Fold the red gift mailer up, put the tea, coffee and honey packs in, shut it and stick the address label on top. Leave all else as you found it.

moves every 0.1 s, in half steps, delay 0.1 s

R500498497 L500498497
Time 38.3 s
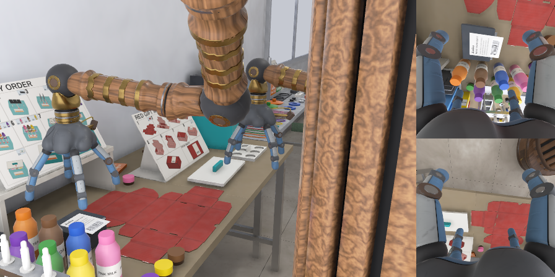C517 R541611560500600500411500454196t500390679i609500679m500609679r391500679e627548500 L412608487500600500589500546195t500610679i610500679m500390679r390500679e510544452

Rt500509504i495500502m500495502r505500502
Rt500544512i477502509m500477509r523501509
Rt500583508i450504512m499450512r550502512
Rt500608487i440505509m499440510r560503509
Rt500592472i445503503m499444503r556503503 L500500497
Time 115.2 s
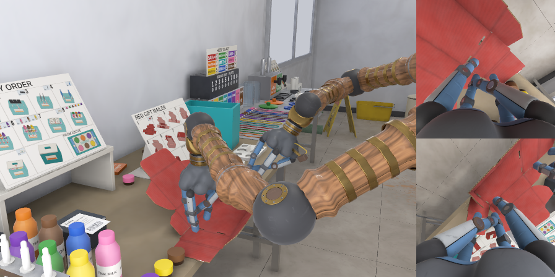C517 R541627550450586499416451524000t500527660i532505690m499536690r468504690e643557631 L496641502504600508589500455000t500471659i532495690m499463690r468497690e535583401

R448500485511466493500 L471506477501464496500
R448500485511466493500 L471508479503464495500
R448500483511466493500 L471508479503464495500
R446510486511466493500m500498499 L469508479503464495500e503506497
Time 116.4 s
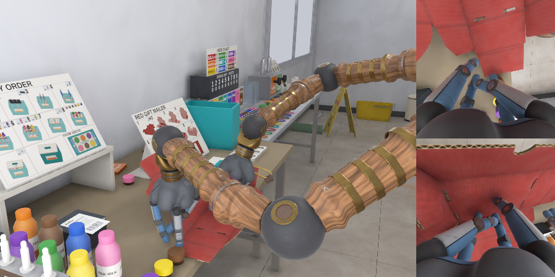C517 R514651545465593486414462467000t500528660i532507689m499538690r470506689e617553617 L481645492507599515599491513000t500471659i532495690m499463690r468497690e539588398

Rm500494499
R501526498t500502499i500497500
Rt500500501i500495500m500494499r497494501
Rt500501499m500498500r497493501
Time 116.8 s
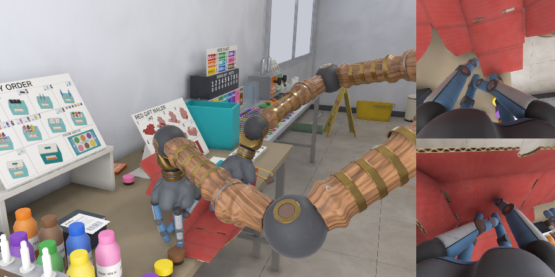C517 R515651545464592486414461467000t500529660i532508689m499536690r469507689e617554617 L481645492506599515599492513000t500471659i532495690m499463690r468497690e539588399

Ri500494501r497493501
Rt500499500i499494500r497492501
Rt500500499 L501498502
Rt500501499r496492501
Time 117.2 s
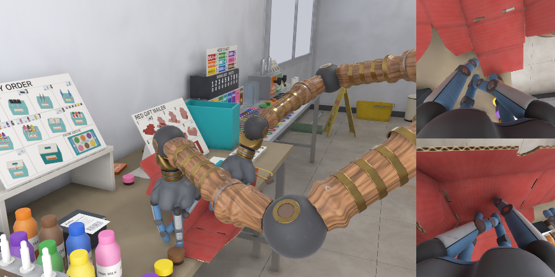C517 R515651545464592486414461467000t500528660i532507689m499537690r469506689e617554617 L481645492506599515599492513000t500471659i532495690m499463690r468497690e538588399

Ri500494500m500496499r496492500
Rr496491500 Lt500499499
Rt500499501i500494501
Rt500501500i500494501m500498499r497491501 L497500503500498500500
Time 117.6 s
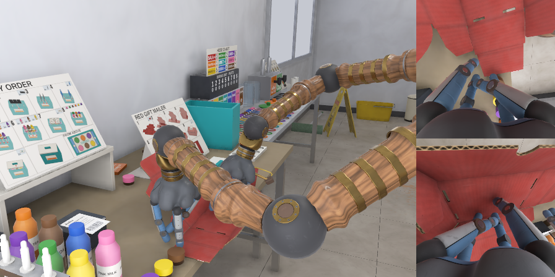C517 R514651545464592486414461467000t500528660i531506689m499536690r468505689e617554617 L481645492506599515599492513000t500471659i532495690m499463690r468497690e538588399

Ri501494501r495491502 L475508515499486498500
Rt500501499i500493500r495490502 L457516531501472496500
Rt500501499i498493499m500494499r498490501 L464518551500470494500
R504528499501500496500m500493499r496490501 L486514562499472496500e486488562
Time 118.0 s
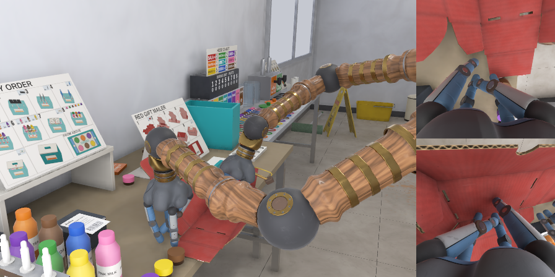C517 R514651545463592486414461467000t500529659i531506690m499536690r469505689e617554617 L474647498508598516595488529000t500471659i532495690m499463690r468497690e536587408

Ri503494501 L513496546499478498500e496496530
Ri502494500m500498500r496490501 L536478519501484498500
Rt500501499i502493500 L546470500503488497500
Ri504493501m500498499 L548468493503488497500
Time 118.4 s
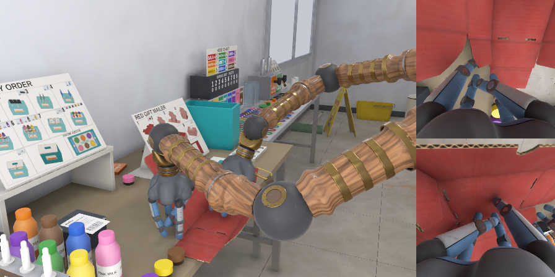C517 R514651545464592486414461466000t500528660i532506689m499537690r469504689e617554617 L480644504507598517590486541000t500471659i532494690m499463690r468497690e537588409

Ri502493501 L551474496501486498500
Rm500498499r495489501 L552480509501484496500i500502500
Rt500500499 L550486524501484496500e509512502
Ri504493501 L547490537499484498500i500503500
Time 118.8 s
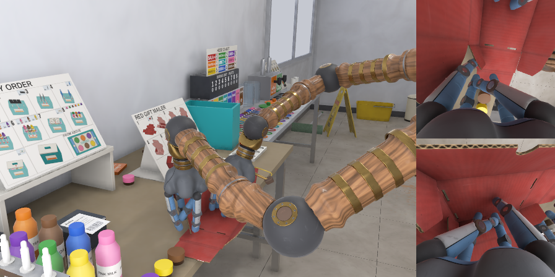C517 R514651545464592486414461466000t500529659i531506690m499536690r469504690e617554617 L491640506507598519584484552000t500471659i531493689m499463690r468497690e540593406

L539496552498482501500
Rt500502498 L526504565498482501500i502504500
Rt500502499i505493501r494489500 L511514570499482502500
Rt500501499 L498524567501482502500i504504501e494496554
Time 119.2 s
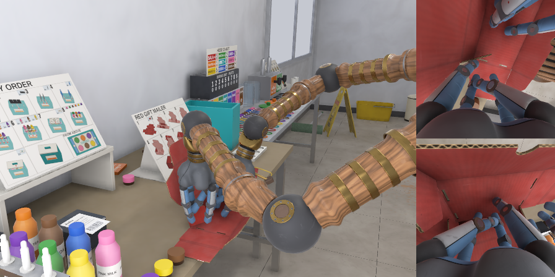C517 R514651545464592486414461466000t500529659i531506690m499536690r469504689e617554617 L496640518503598518576486563000t500471659i530495688m499463690r468497690e540594415

Rt500503498m500498500 L489528551501484502500i502503501
Rt500501499r497488500 L484526533501488502500
Rr496488501 L490516517501494502500i502501501
Rm500498500 Li503499501
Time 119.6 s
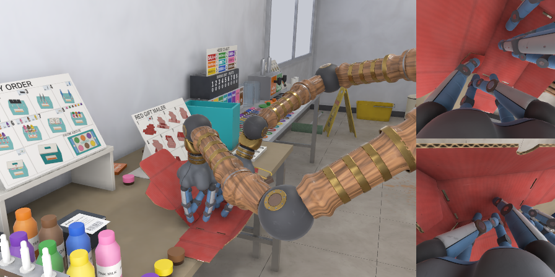C517 R514651545464592486414461466000t500529659i531506689m499537690r468504689e617554617 L494645527501598518570486570000t500471659i530497689m499463690r468497690e540593422

Rr498488501 Li504499501
Rr496488501 L500496494
Rt500501499i505492501m500497500r497488501 L504478470502510499500i503498501
Rm500496499r497488501 L509462442501518498500
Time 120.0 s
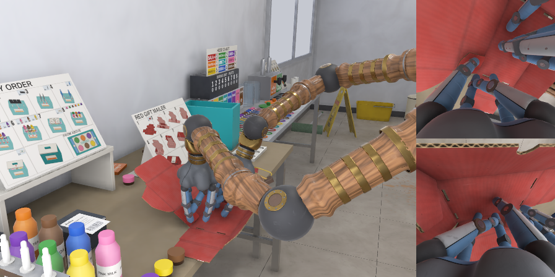C517 R514651545464592486414461466000t500529659i532506690m499538691r468504689e617554617 L494643524501598519572486568000t500471659i533496690m499463690r468497690e540594420

Rm500495499r498487501 L496466418501524498500i502498500e498494438
Rt500501499m500494499r497487501 L482482405501526498500i500499500e498492432
Rm500496499r495487501 L496496402502524499500i499500499e515506425
Rm500495499r494487501 L521508403502524501500i498500499e532522421
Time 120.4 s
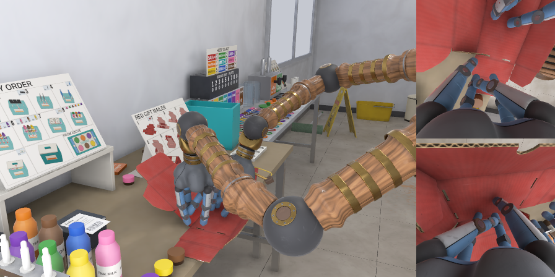C517 R514651545463592486414461466000t500528660i532505689m499537691r469504689e617554617 L494639505505598520583485554000t500471659i534495690m499463690r468497690e542594404

Rt500501500m500496499 L541514406501528504500e542530420
L547514413502532506500e545528423
Ri505493501 L547510429501534504500e540520435
Rt500501499r494487501 L544508442501534502500e531510448
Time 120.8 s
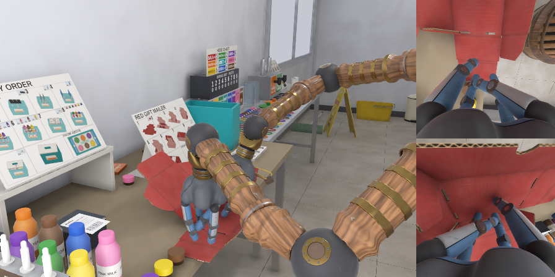C517 R514651545463592486414461466000t500528660i531505689m499537690r469504689e617554617 L503641487505598521594488533000t500471659i532495689m499463690r468497690e552601387

Rm500497499 L544508450501536502500e529508455
L548508456502538501500e530508457
Rm500498499r493487502 L558516463502536501500e534512459
Rt500500499m500499499 L565524478503534503500e539518467
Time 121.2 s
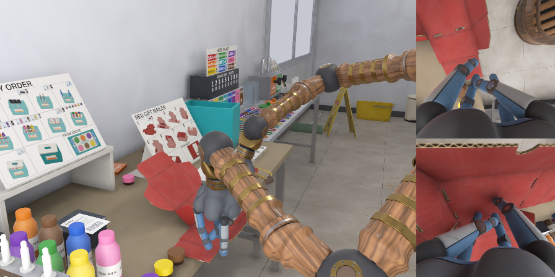C517 R514651545463592486414461466000t500529660i532505689m499536690r469504689e617554617 L514643477508597522599490507000t500471659i532495689m499463690r468497690e560603376

L558524515502524501500e522518496
Rm500502500r491487502 L539516545502514499500e497510526
Rt500501499m500501500r494487501 L503498547e472494533
Rt500497503m501500500r496488501 L473480537i506501502
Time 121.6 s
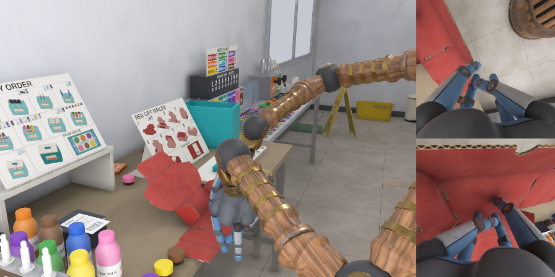C517 R514651545463592487414461466000t500529659i531505689m499538690r469503690e617554617 L521646482509597522599492494000t500471659i517494685m499463690r468497690e561605378

Rt500501500m500494499r498488500 L458472536500500500500i510501504
L460476542i516500505
Rm500494500r495488500 L471484552i520500506
Ri505494501m500497500r494488501 L484490562i524501507
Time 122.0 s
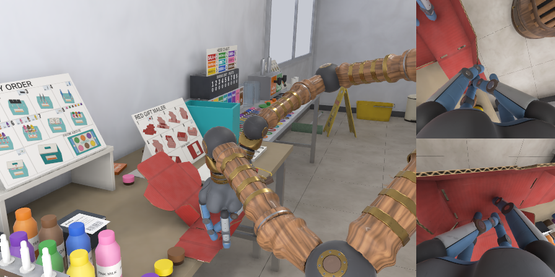C517 R514651545463592487414461466000t500528660i532505689m499535690r469503690e617554617 L513641490510597522599491494000t500471659i517494685m499463690r468497690e552600385

Rm500497500r492488501 L508496568i523501506e472490549
Rm500497499r491488501 L528498565i517501504e483496542
Ri503494501r491488501 L548508553i513500503e499510534
Ri502494501m500497499r490488501 L557520540i510500502e513522523
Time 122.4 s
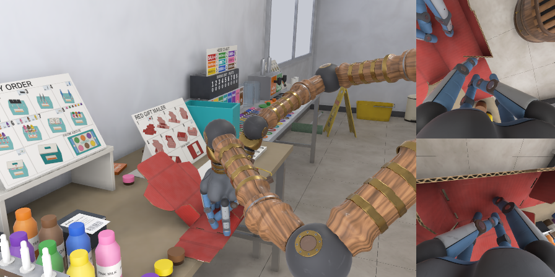C517 R514651545463592486414461466000t500528660i532505689m499536690r469503689e617554617 L518641503510597522599492494000t500471659i541495691m499463690r468497690e548600395

Rm500499500 L552526525i506501501e518526512
Ri503494501r492488502 L541526514e518522505
Ri505494502r493488501 L522518504i500501500
Rm500498500r494488501 Li497501500
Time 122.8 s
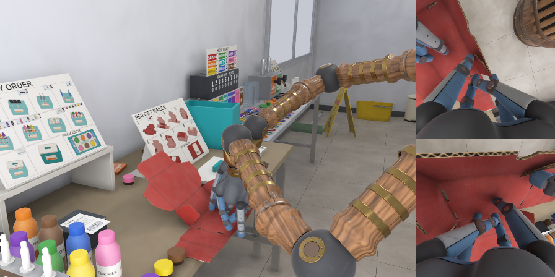C517 R514651545463592486415461466000t500528660i531505689m499537690r468503689e617554617 L527646507509597522600492494000t500471659i546494692m499463690r468497690e552604396

Rr491488502 Li496501499
Rm500497499r494488501 L496498499i494501499
Ri500495500m500495499r492488502 L473480487i494501499
Rm500496499r490488502 L450462468i495501499
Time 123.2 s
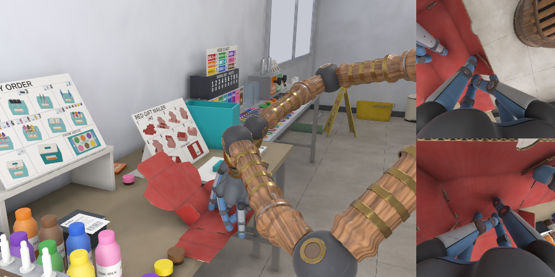C517 R514651545463592486415461466000t500528660i531505690m499536690r469504689e617554617 L525644506509597522599492494000t500471659i535495691m499463690r468497690e551603395

Ri507494501m500498500 L441464444500502500500i502500500
Ri508495501r489488502 L446478426502506499500i503500500e500480448
Rm500497499r488488502 L450488433509516502500i502499500e508484446
Ri509495501m500495499 L453492449514526505500i504499501e506486455
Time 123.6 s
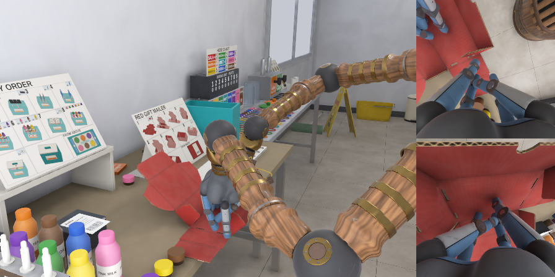C517 R514651545463592488415461466000t500528660i529505689m499537691r469504690e617554617 L513639492510596525599493488000t500471659i528495689m499463690r468497690e551599386

Ri510495501m500496499r487488502 L456494460516532504500i505499501
Ri511495501m500498499 L460492467516532504500i506500501
Ri511495500r486488502 L467490478517530508500i505500501
Ri512495500r487488502 L474486488517530510500i501500500
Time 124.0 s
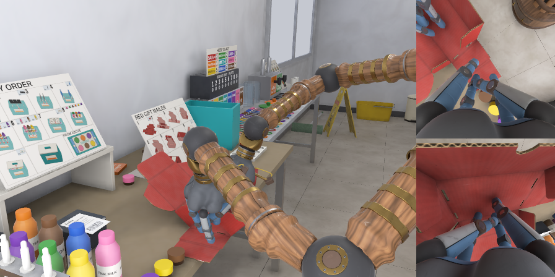C517 R514651545463592487415461466000t500528660i529505690m499536690r468503690e617554617 L504637485513593534593500464000t500471659i533495690m499463690r468497690e552597379

Rt500501499m500501500 L480484495517530510500
Ri511495501m500502501 L483484498517530510500i499500500
Ri508495502 L483484498517530510500i499500499
Rt500501499i507495502r486488502 L482484497520528511500e500492492
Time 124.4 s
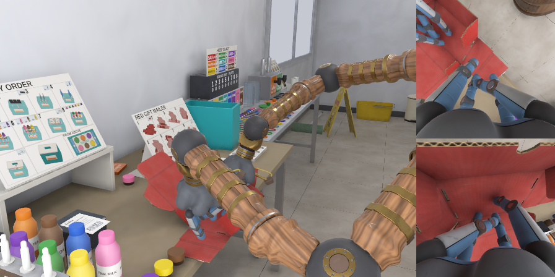C517 R514651545463592488414461466000t500529660i534505688m499539691r470504689e616554617 L500633485515589543582513444000t500471659i533495690m499463690r468497690e553596377

Rm500497500 L482484497519528509500
L483484498517528510500i501500500
Ri506495502m500495499r486488502 L484486500517530510500
Ri506495503m500493499 L483486498517530510500
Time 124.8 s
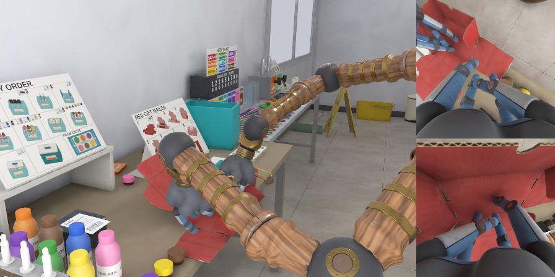C517 R514651545463592487414461466000t500528660i533505688m499538691r469504689e617554617 L496630484519584551567527430000t500471659i532495689m499463690r468497690e553595376

Rr487488502 L483486498517526510500
Ri512495503r489488502 L487488499515522508500
Rt500502498i508495502 L492492500510516506500
L494496500505508503500
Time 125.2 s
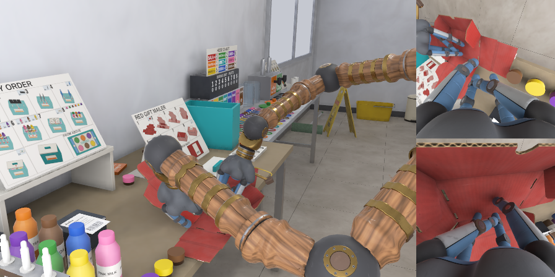C517 R514651545463592487414461466000t500528661i532505689m499538691r468504689e617554617 L493627484524579556552538424000t500471659i532495689m499463690r468497690e552594376

Rt500502498m500495498 L498498501502504501500
Rt500501499r490488502 L501498502
hold
Ri508495503m500498499
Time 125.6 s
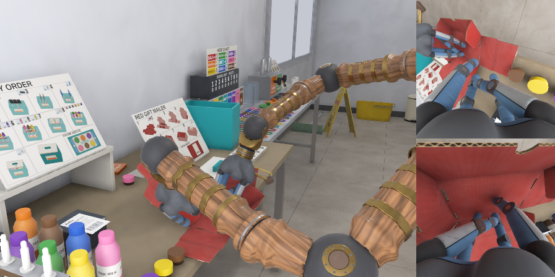C517 R514651545463592487414461466000t500528660i532505689m499536690r468504689e617554617 L492627484524579557551540423000t500471659i532495689m499463690r468497690e551594377

hold
Ri506495502m500501500
Ri509495502m500497500
Rr491487502 L501502502
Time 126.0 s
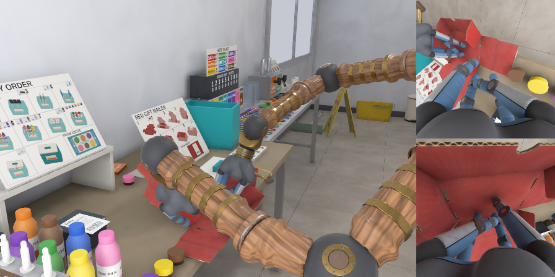C517 R514651545463592487414461466000t500528660i530505690m499537690r469504689e617554617 L492627484524579557551540423000t500471659i532495689m499463690r468497690e551594377

hold
Rm500498500r490487502 L502500501
Rm500497499r489487502
Ri510495502
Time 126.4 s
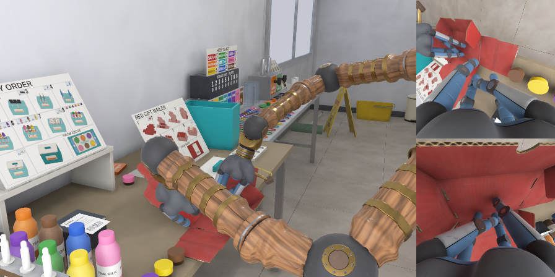C517 R514651545463592487414461466000t500528660i530505690m499537690r469504689e617554617 L493627484524579557551540423000t500471659i532495689m499463690r468497690e552594377

Rr488487502 L501500502t500511508i507505501m501492500r493503501
Ri511495501m500499500
Ri513495502m500498500 Lt500511507i507504500r493503501
Ri512495501m500498500 Lt500511507i507502500m501493500r493501500
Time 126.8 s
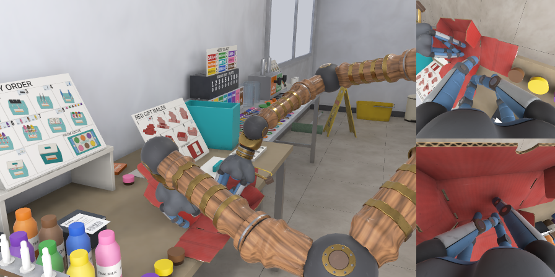C517 R514651545463592487414461466000t500528660i531505689m499537690r469504689e617554617 L493627484524579557551540423006t500482667i538499690m500456690r462500691e551594377

Ri510495501m500498500 Lt500511506i507501500m500493500r493500500
Ri510495501m500497499 Lt500511506i511500501m500493499r493500500
Ri512495502m500496499 Lt500512505i512500501m500493499r493500500
Ri514495503r487487502 Lt500512505i512500501m500493499r492500500
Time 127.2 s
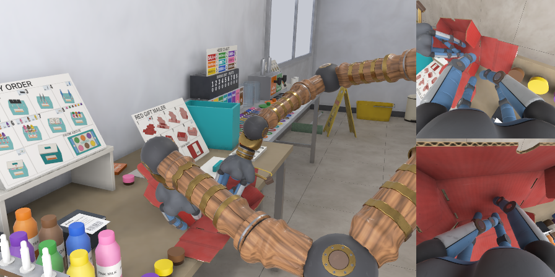C517 R514651545463592487414461466000t500528660i533505688m499536690r469503689e617554617 L493627484524579557551540423027t500496674i548500690m500449690r454500691e551594377

Ri515495503m500498500 Lt500512505i512500500m500493499r491500500
Ri514495503 Lt500512504i511500500m500493499r489500500
Ri513495503 Lt500512504i511500500m500493499r489500500
Rm500496499r486487503 Lt500512504i512500499m500493498r488500500
